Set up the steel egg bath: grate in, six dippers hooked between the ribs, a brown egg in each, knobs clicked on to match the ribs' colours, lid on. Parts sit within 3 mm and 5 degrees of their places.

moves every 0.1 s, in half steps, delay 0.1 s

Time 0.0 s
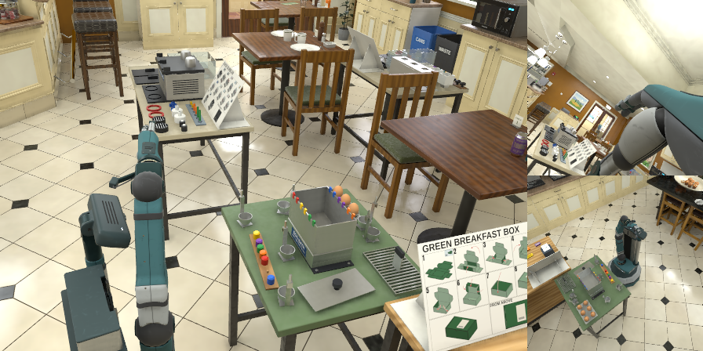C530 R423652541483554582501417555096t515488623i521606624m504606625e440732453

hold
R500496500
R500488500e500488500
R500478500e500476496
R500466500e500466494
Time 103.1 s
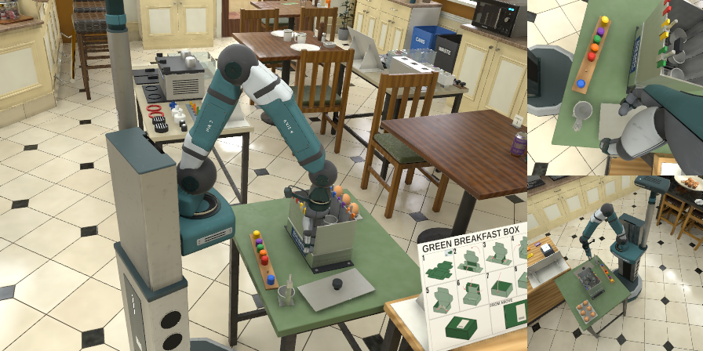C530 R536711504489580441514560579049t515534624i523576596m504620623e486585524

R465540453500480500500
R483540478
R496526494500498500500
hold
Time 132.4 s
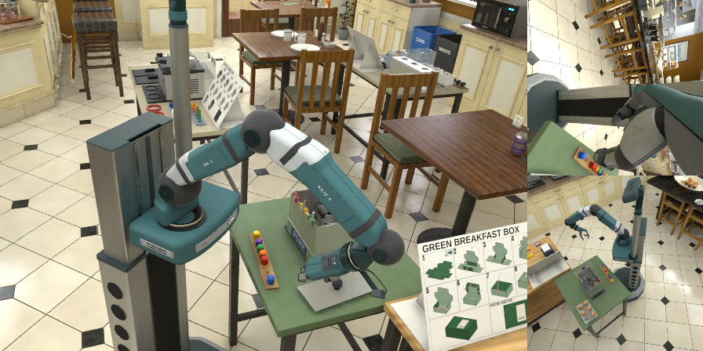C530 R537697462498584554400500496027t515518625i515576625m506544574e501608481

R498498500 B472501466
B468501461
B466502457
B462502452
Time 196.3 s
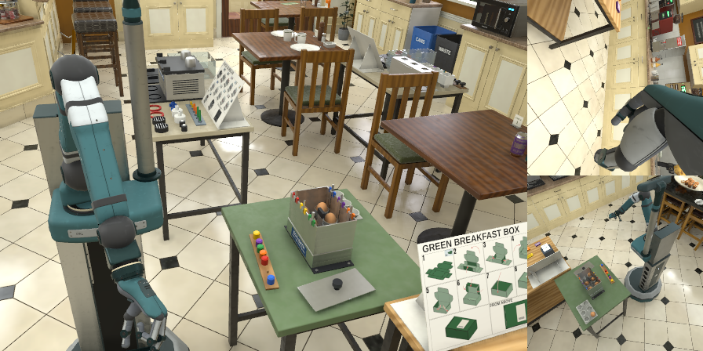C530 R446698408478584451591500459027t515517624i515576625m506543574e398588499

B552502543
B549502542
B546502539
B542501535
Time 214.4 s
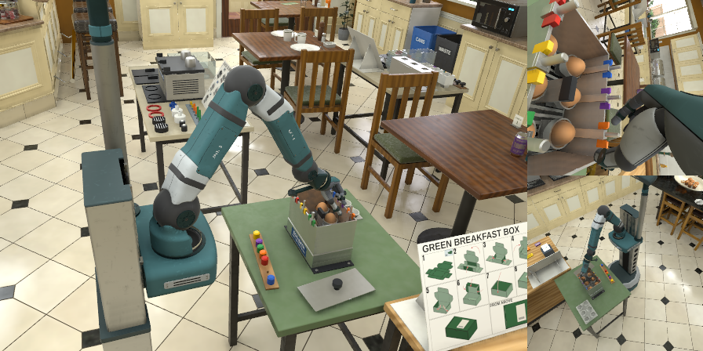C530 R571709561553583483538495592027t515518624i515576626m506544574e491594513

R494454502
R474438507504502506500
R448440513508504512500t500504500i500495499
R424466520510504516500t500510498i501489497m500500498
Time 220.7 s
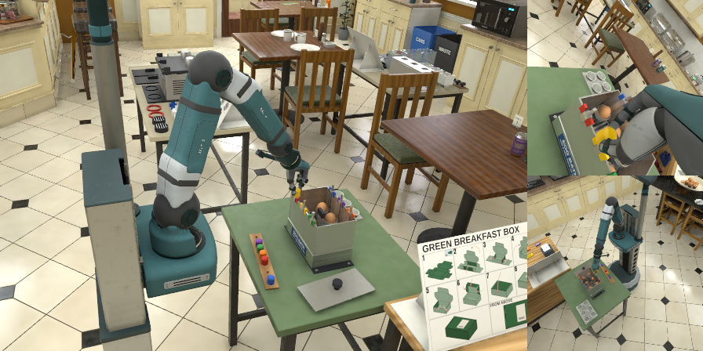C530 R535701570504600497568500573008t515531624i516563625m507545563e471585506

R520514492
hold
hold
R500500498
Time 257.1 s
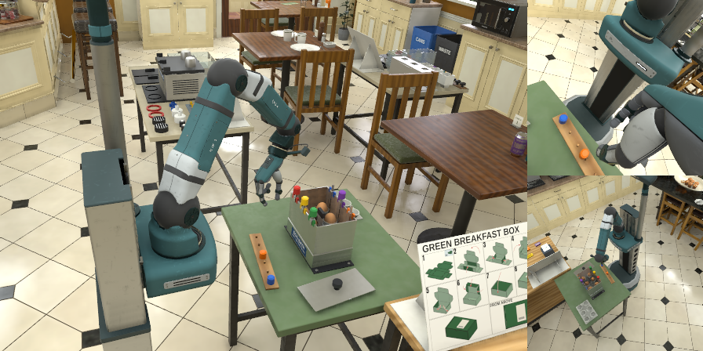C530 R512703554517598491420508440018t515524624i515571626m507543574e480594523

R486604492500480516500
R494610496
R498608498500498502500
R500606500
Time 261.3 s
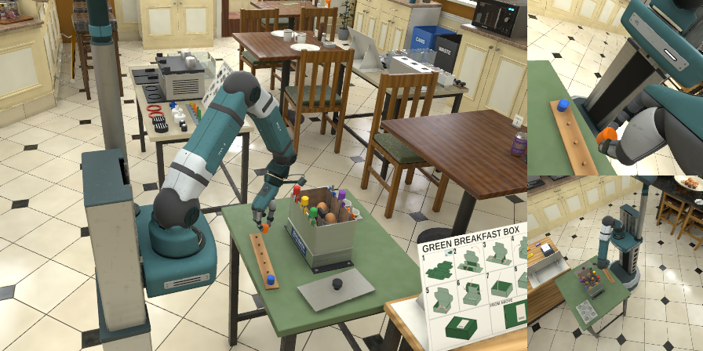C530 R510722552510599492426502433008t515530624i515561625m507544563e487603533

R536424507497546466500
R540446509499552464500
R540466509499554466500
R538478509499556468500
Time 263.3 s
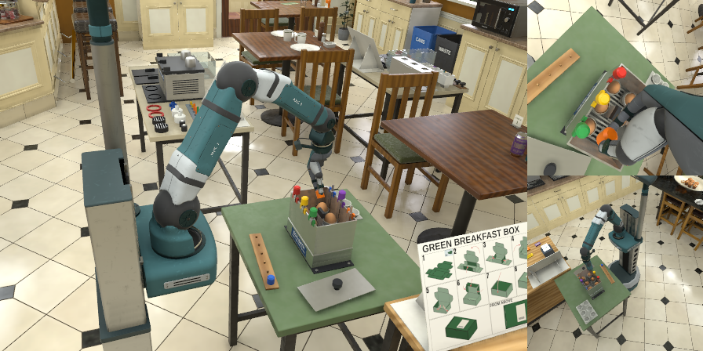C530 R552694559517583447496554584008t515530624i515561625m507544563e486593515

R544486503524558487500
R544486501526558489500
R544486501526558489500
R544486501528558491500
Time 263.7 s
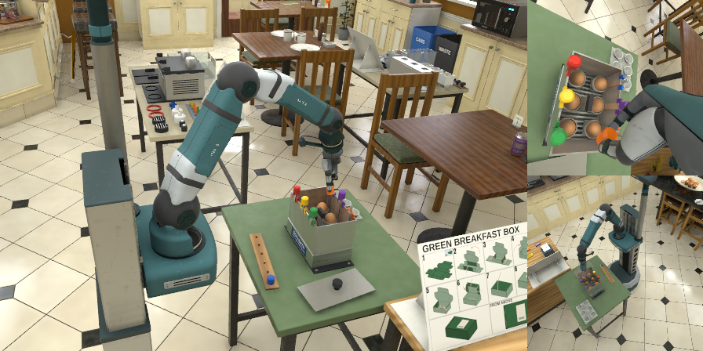C530 R561691560504590457536539585008t515530624i515561625m507544563e487592512

R544486501530556491500
R544486499532556491500
R544488499534554493500
R542492499534554493500
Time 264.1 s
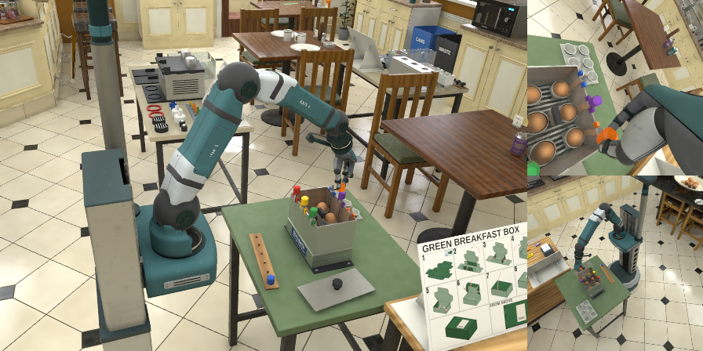C530 R570688562495597478571519568008t515530624i515561625m507544563e487592510

R540512499534550493500
R536542497532544495500
R526560497524530495500
R514560498512514498500
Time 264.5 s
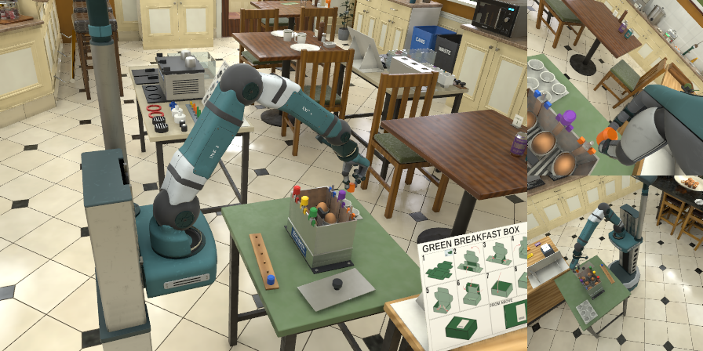C530 R578691563495600504591503541008t515530624i515561625m507544563e490593509

R504542498504504498500
R500520498
hold
hold
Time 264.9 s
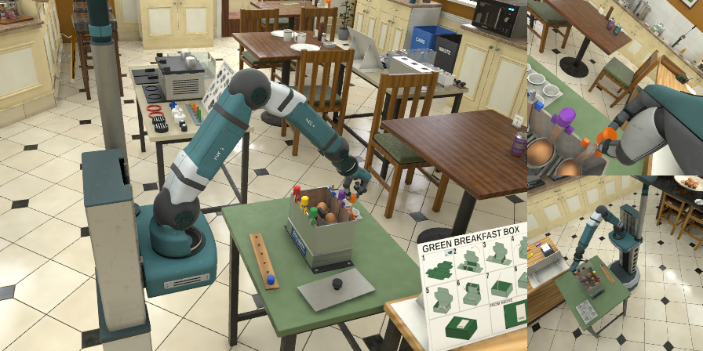C530 R580700563497599510594500535008t515530624i515561625m507544563e494595511

hold
R500508500
R502516500
R502520500
R502518500
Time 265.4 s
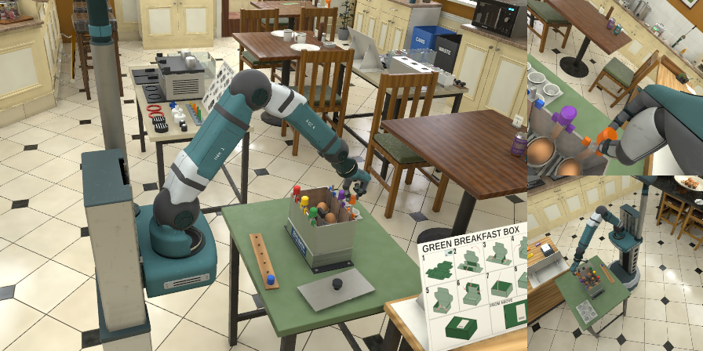C530 R580702563497599510594500535008t515530624i515561625m507544563e495596511

R500518500
R498520500
R500520500
R500518500
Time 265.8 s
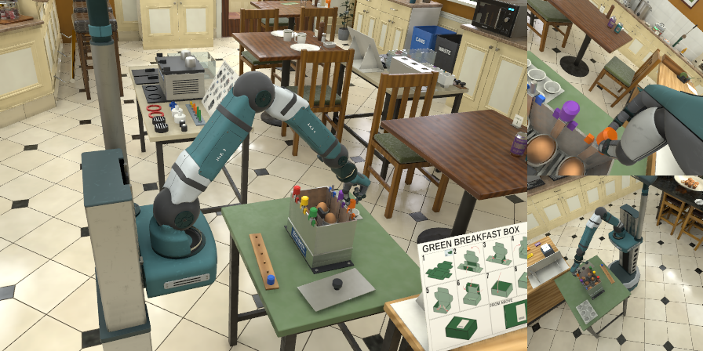C530 R580705563497599510594500535008t515530624i515561625m507544563e497598512

R500518500
R498524500
hold
hold
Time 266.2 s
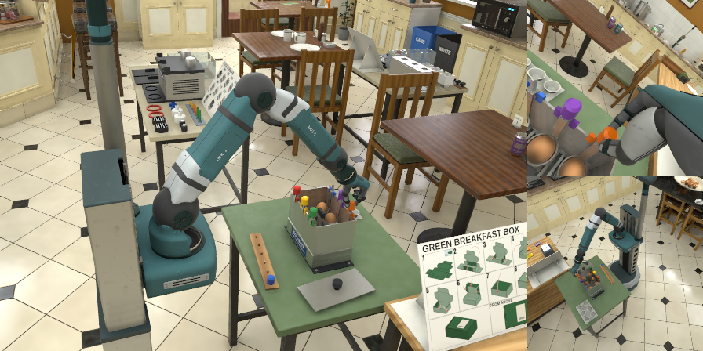C530 R580708563498599510594499535008t515530624i515561625m507544563e498598513

hold
R498510498t502520493i504479492
R498500498t500500501i500499500
R498498500t500498500i500502500
R498500500t500497500i499504500
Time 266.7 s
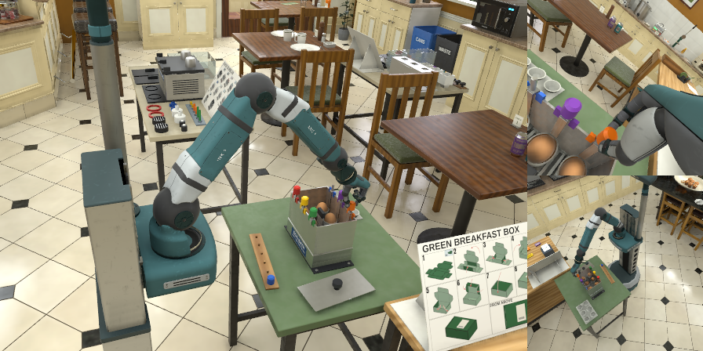C530 R580707563497599510594499535008t515530624i516562625m507544563e497598512

Rt500494499i500507499m500500502
Ri500507500m500499505
Rt500497500i500504500m499500506
Rm499500506
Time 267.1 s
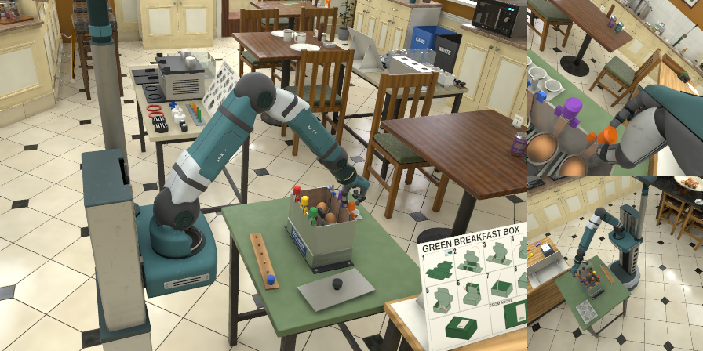C530 R580707563497599510594500535018t515524624i515569625m507544566e497598512

R500496500i500499500m500500506
R500478500t500501500m500500502
R500458498500502502500m500500502
R490440492504512510500m500500502
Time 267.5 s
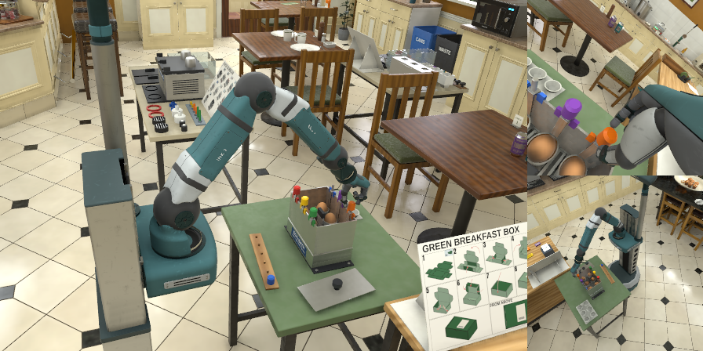C530 R580707563497599510594500535019t515523624i515571625m506544572e496597512

R480440484508526520500m500500502
R469464475513538528500
R463492471513546534500
R461510469513552536500
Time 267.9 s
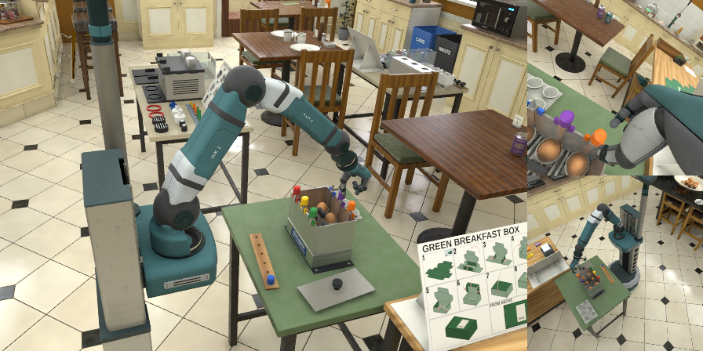C530 R577695561489598515597507523018t515523624i515570625m506543574e490593508

R459514467511554536500
R455514467509554536500
R455512467507554534500
R455514467505556532500
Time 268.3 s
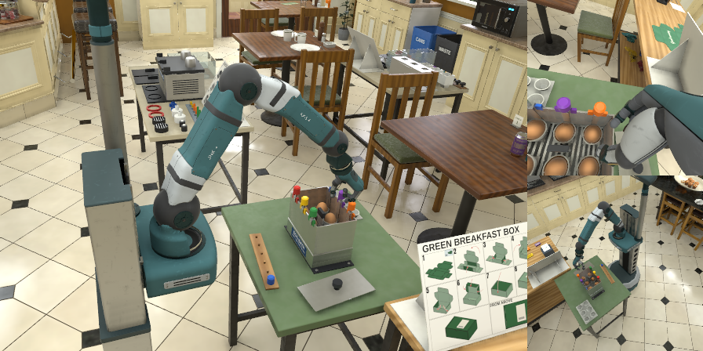C530 R567697554472590533593534484018t515523624i515570625m506544574e488591506

R457514467503556532500
R455514467499556530500
R453514467497558530500
R451514467495558528500
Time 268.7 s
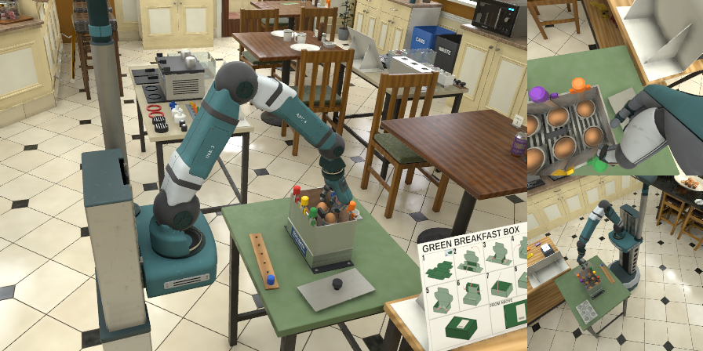C530 R557700548469583547569553451018t515523624i515570625m506544574e486590504

R453512469493558528500
R451512469491558526500
R451512471487558526500
R449512471485558524500
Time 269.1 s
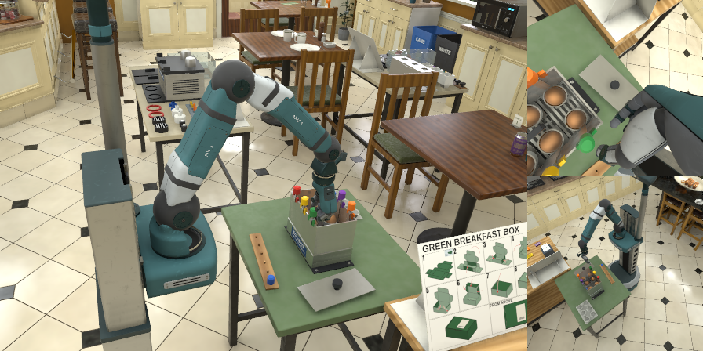C530 R548702542475580554536560429018t515523624i515570625m506544574e484588503

R449512471481558522500
R449512473479556523500
R449512473474554521500
R449512475472554521500
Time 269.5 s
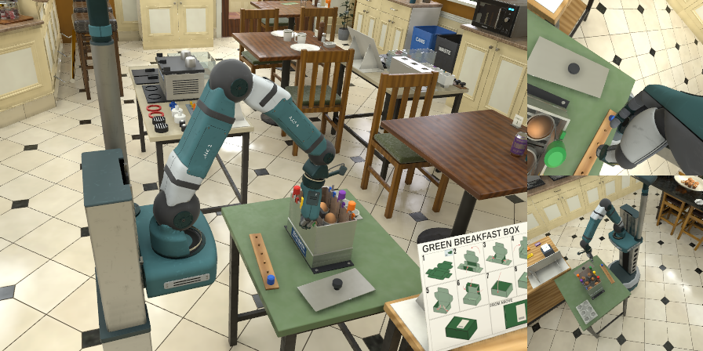C530 R537705535486584553488551415018t515523624i515570625m506544574e483588503

R447512475468554519500
R447516475466552517500
R449524475462552515500
R451544475460550513500
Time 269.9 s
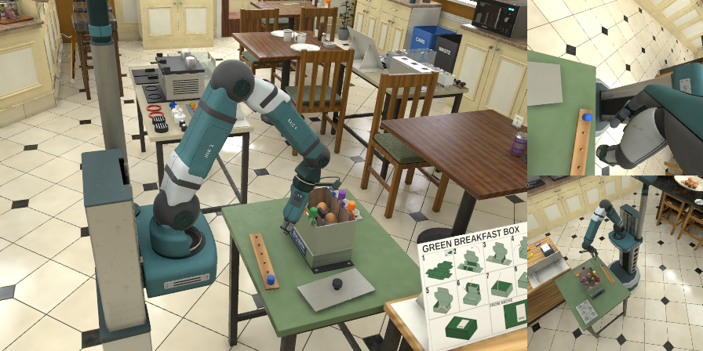C530 R528707530492591540453532418018t515523624i515570625m506544574e485589505

R453564475460544511500
R462586481468532509500
R476602487478522505500
R488608494488512502500
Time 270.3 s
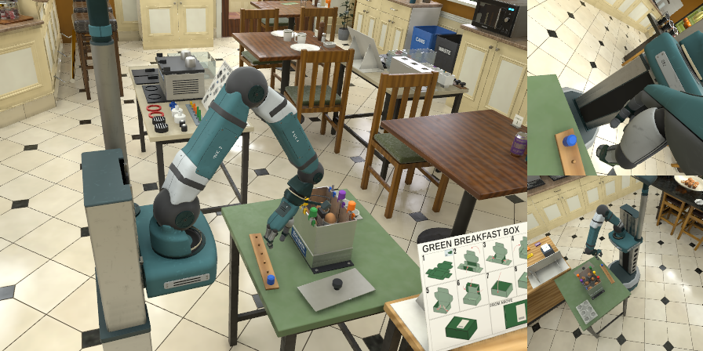C530 R518718524494599515426506433018t515523624i515570625m506544574e494596512

R496602498
R498582500
R500558500
R500530500
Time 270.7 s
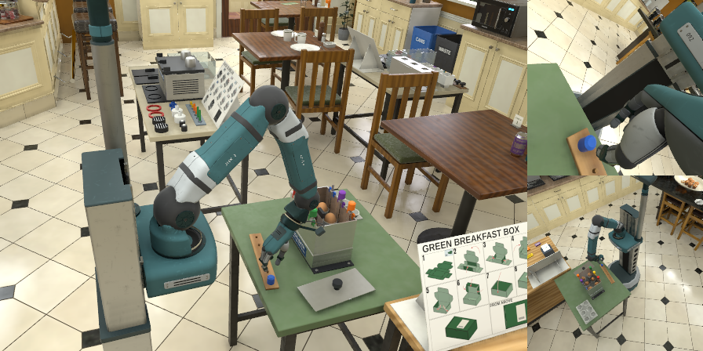C530 R515740522493599508421499438018t515523624i515570625m506544574e507609520

R500510500
hold
hold
R500516500500502498500
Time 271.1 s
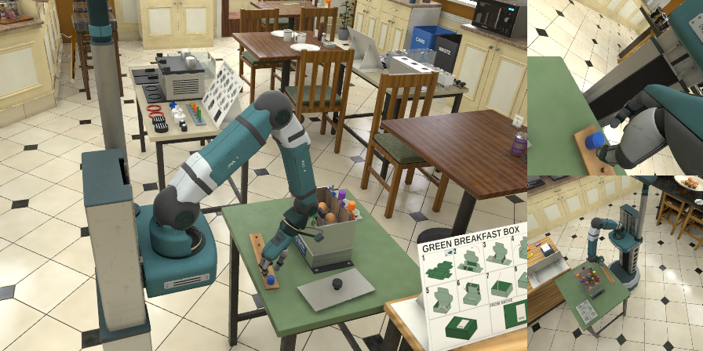C530 R515746522493599508421500438018t515523624i515570625m506544574e509612521

R500532500
R500534500
R500528500
R498516498
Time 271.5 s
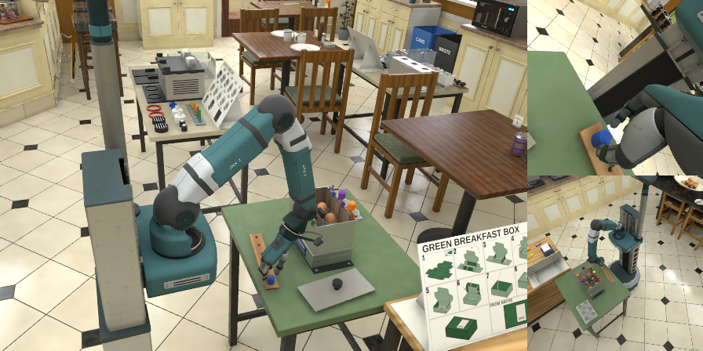C530 R515750522494599508421500439018t515523624i515570625m506544574e511616522

hold
hold
Rt500504500i500495500
hold
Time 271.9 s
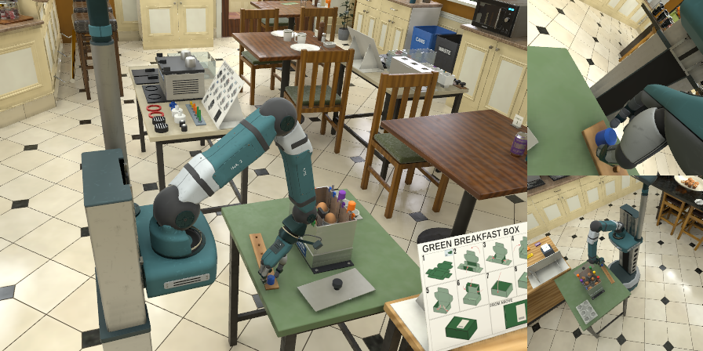C530 R515753522494599508421500439018t515524624i515570625m506544574e512617523

Ri500495500
Rt500503500i500495500
Rt500503500i500495500
Rt500499500i500494500
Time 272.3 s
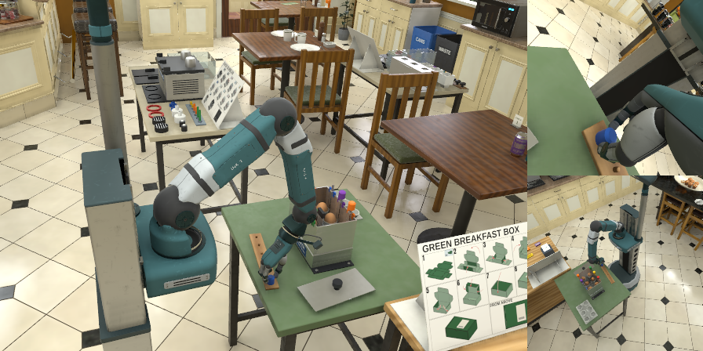C530 R515753522494599508421500439012t515527624i515564626m506544574e512617523

Rt501513496i502486495m500500499
Rt503528490i505473488m500500497
Rt505540482i508465480
Ri507466481m500500497
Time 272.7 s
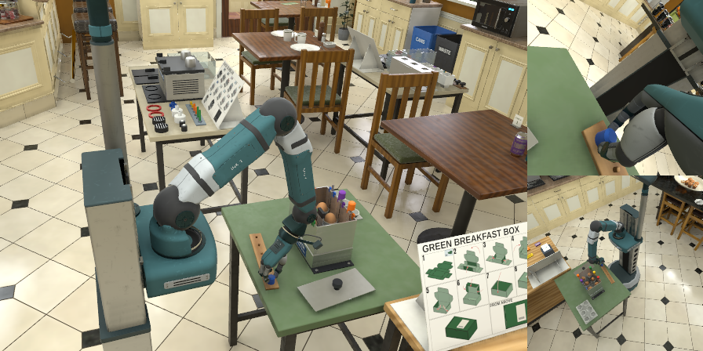C530 R515753522494599508421500439009t515528624i516560625m506544572e512617523

Rt505540481i508465480m500500497
Rt505539482m500500497
Rm500500497
R500498500
R500486500m500500497
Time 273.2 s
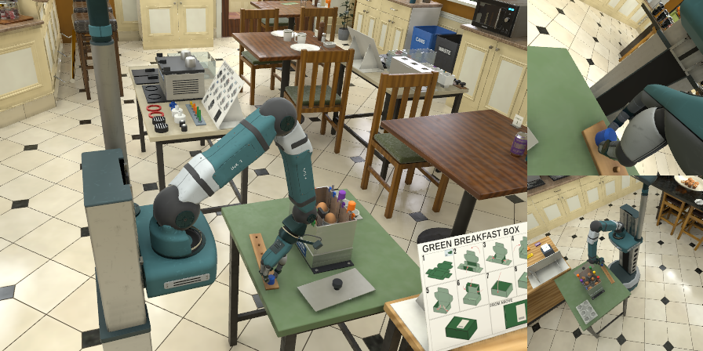C530 R515753522494599508421500439008t515529624i516560625m507544568e512617523

R500470500
R500446500m500500497
R500422500
R500402500m500501498
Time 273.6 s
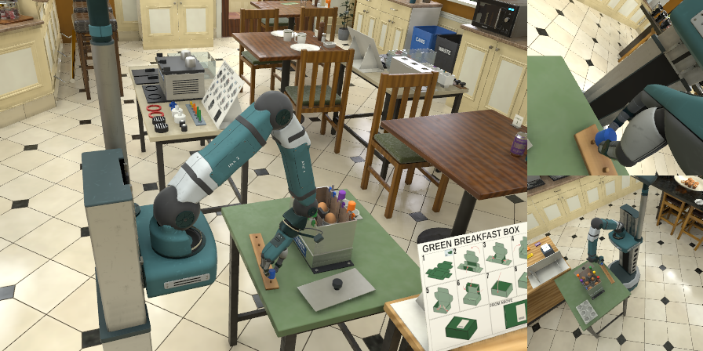C530 R515747522494599508421500439008t515529624i516560625m507544565e509612521

R500390500500500500500
R504386506504494500500
R510388512510486500500
R521398524522472499500
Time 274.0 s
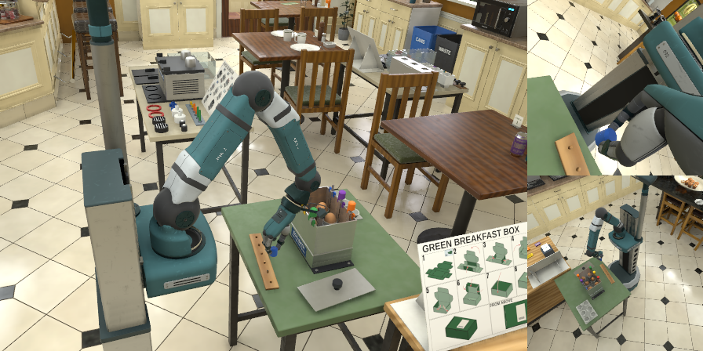C530 R516722523495599511423503437009t515529624i516560625m507545564e496598514

R529414533532460497500
R535436539536450495500
R537460541536448495500
R539476543536446493500
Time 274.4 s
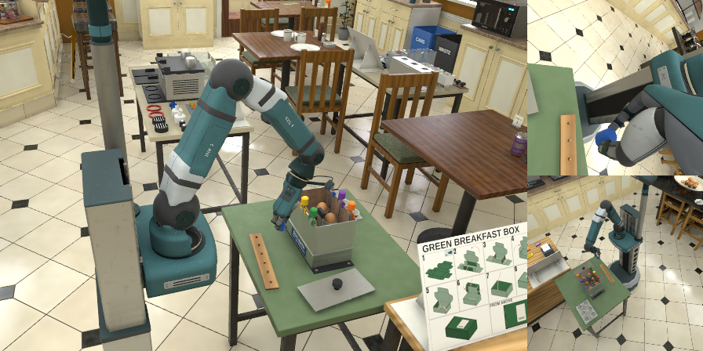C530 R521706529492596528441518422009t515529624i516560625m507545563e483589507

R541484545534444491500
R539486543532444489500
R539486543530442487500
R539488543528442487500
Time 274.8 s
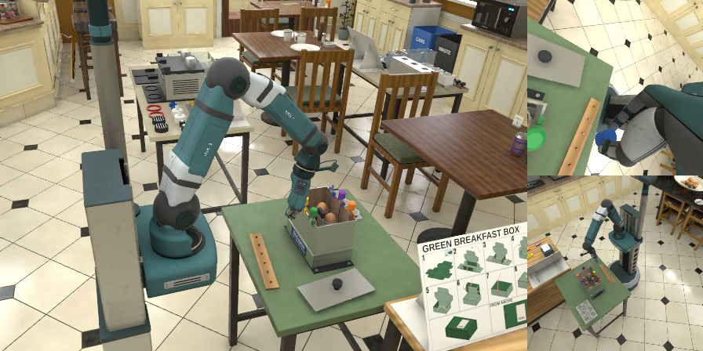C530 R529701541480587546482543412009t515529624i516560625m507545563e482588506

R539486545526440485500
R539486545524440483500
R539486547522440483500
R537488547518440484500
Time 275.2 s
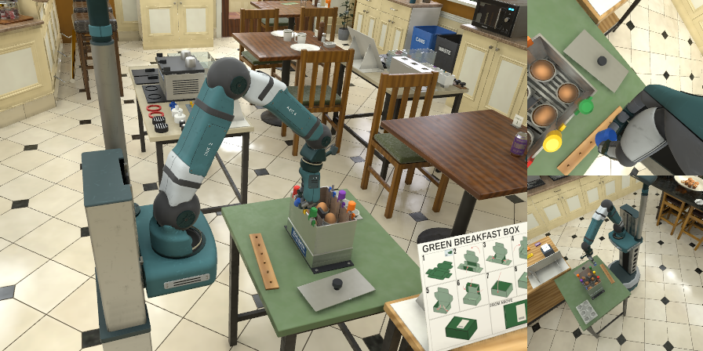C530 R536699549469581550519557420009t515529624i516560625m507545563e482588507

R537488547516440482500
R537486547516440480500
R535484545513440478500
R535484547511438478500
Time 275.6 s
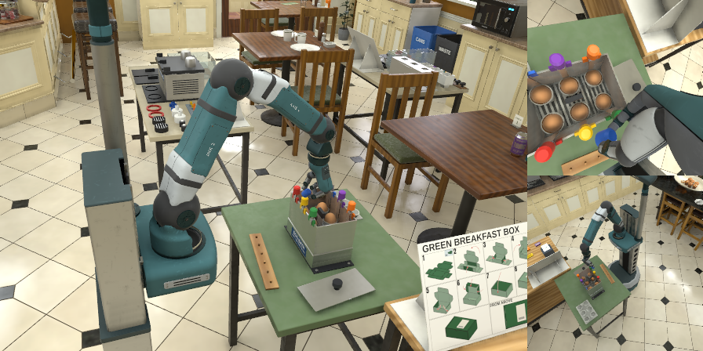C530 R544696560457580542561559448009t515529624i516560625m507545563e483590509

R535486549509440476500
R535486549507440476500
R533484549505440474500
R531484549503440472500
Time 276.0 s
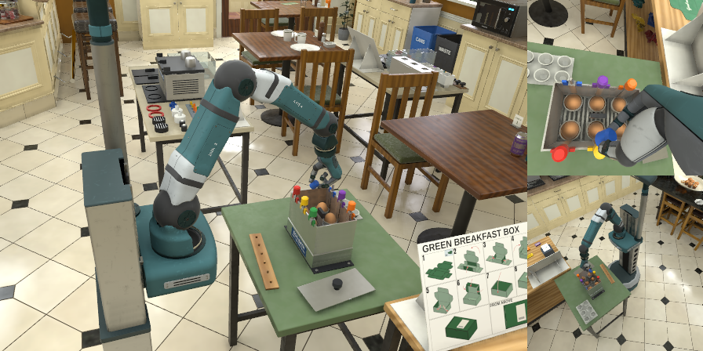C530 R551693570456586527586549484009t515529624i516560625m507545563e485591512

R529484549501442472500
R529486549499442470500
R529486549499442468500
R529484549497444468500
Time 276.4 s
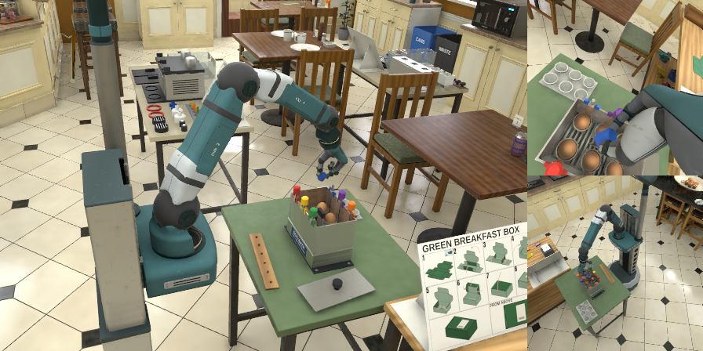C530 R558690580467594510592530524009t515529624i516560625m507545563e487593515

R527486549497446466500
R527490547495446464500
R525496547493446464500
R523526543493452466500
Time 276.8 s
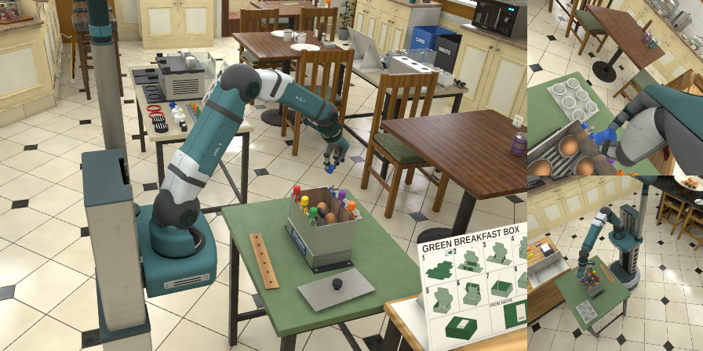C530 R565687589489599497580510559009t515529624i516560625m507545563e488595518

R521554536493462470500
R513564522496478482500
R502554508500492492500
R498532500
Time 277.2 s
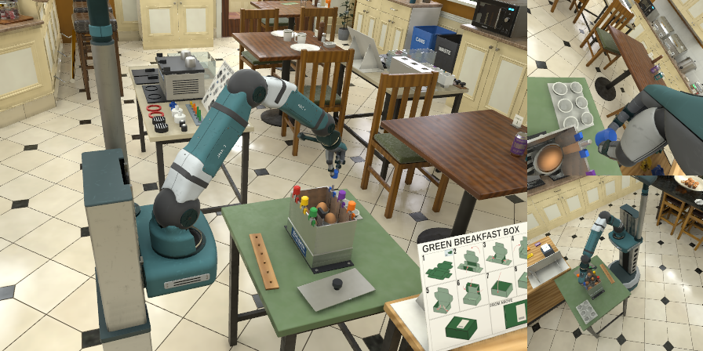C530 R570697595508599493565501576009t515529624i516560625m507545563e492600524

hold
R500500500500500500500
R500500500
hold
R500508500
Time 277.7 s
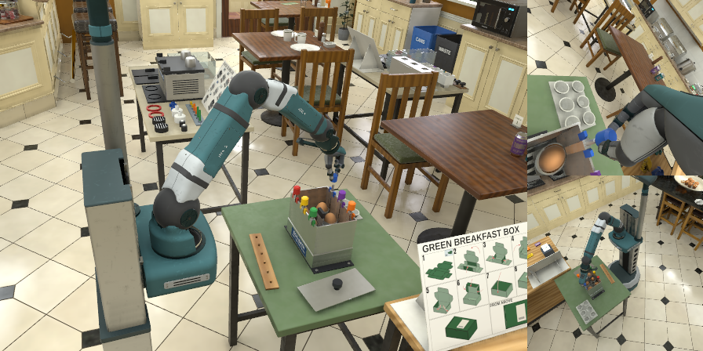C530 R569700595508599493565500576009t515529624i516560625m507545563e493601525

R502514502
R502520502
R502520502
R500518500
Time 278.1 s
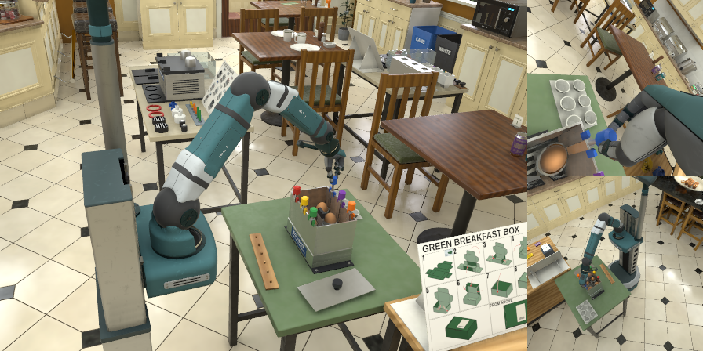C530 R570703596508599493565500576009t515529624i516560625m507545563e494602525

R500518500
R500520500
R500520500
R500518500
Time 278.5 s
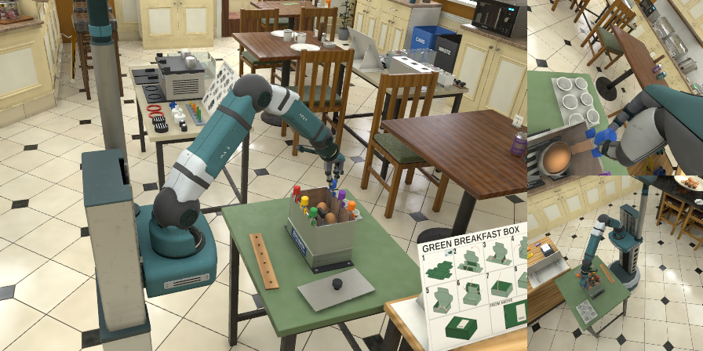C530 R570707596508599494565500576009t515529624i516560625m507545563e495604527

R498522498
R498522498
hold
hold
R498508498t503521493i504480492
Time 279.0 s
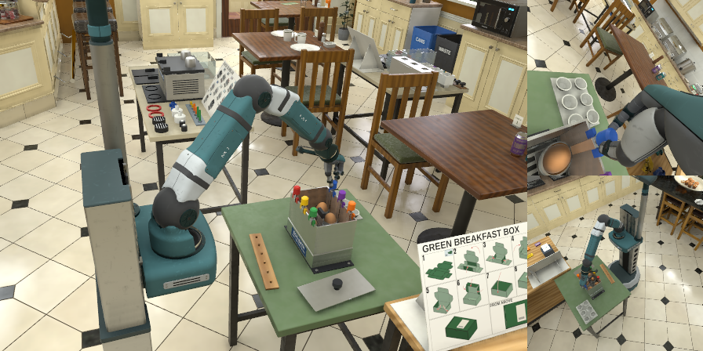C530 R570708596509599494565499576009t514529624i516560625m507545563e496604527

R498500498t500499500i500499500
R498498500t500498500i500502500
Rt500496500i499504500
Rt500495500i499507500m500500502
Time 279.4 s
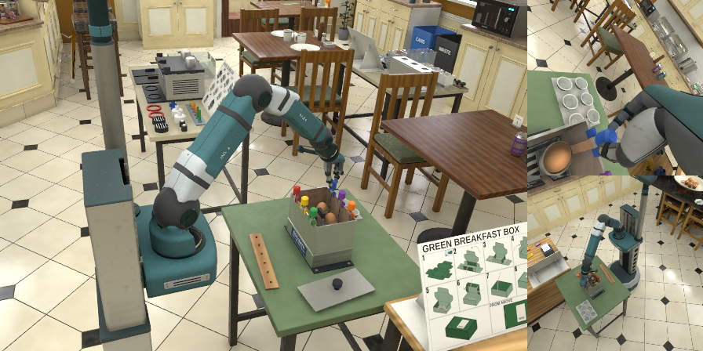C530 R570707596508599493565500576013t514526624i516563625m507545563e495604527

Ri499508500
Rt501498501i500505500m500498505
Ri500501500m500500506
R500496500t501501500m500500506
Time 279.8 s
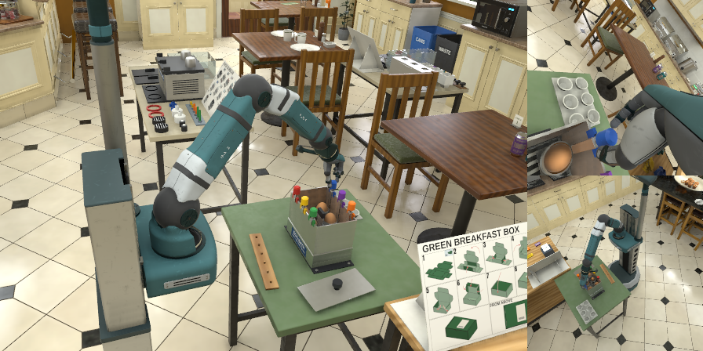C530 R569707596508599493565500576020t514522624i515570625m507544566e495604527

R502484500m500500505
R502468500
R500454498
R498448498m499500501
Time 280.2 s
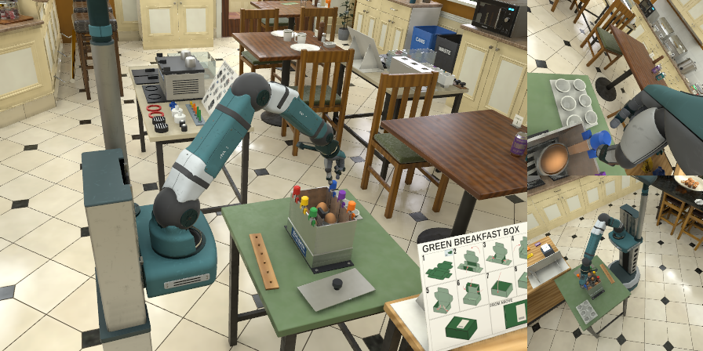C530 R570703596508599493565500576018t515523624i515570625m507544573e494603526

R500452500
R500460502m500500501
R500478500
R500492500
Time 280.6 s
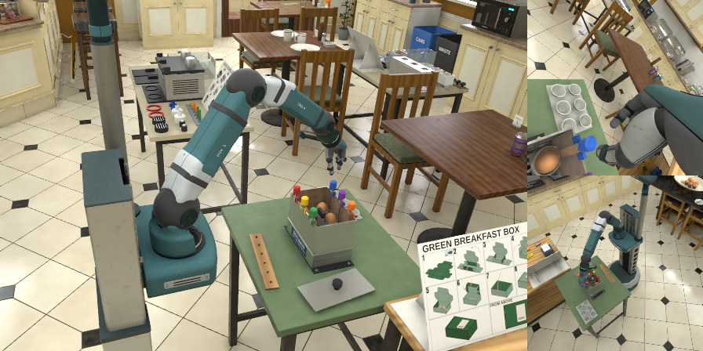C530 R569694596508599494565499576018t515523624i515570625m506544574e491599523

hold
hold
Rt504502501i500503500m500500501
Rt528515498i500522499m499502517
Rt547535485i504549491m497527544
